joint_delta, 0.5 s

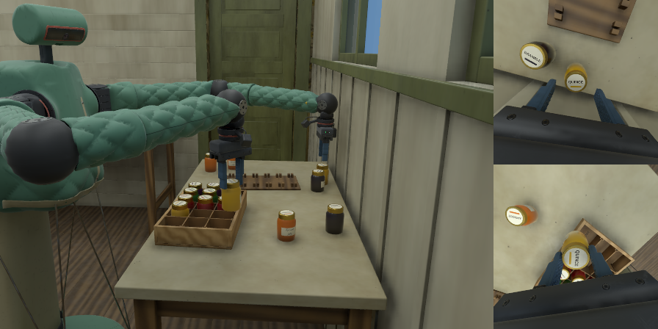R joints 94 51 -88 115 -87 93 -76, 701 -209 179, 1 0 -100, -64 -77 -1, 46. L joints 93 42 -95 68 -87 88 -146, 973 390 119, -1 0 -100, -14 99 0, 70. Torso joints 606. Base. Camera 893 -1302 526, -13 96 -26, 99 14 0

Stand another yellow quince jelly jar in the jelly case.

R503487505610514496623490 L500499500499500500500500 B500500500
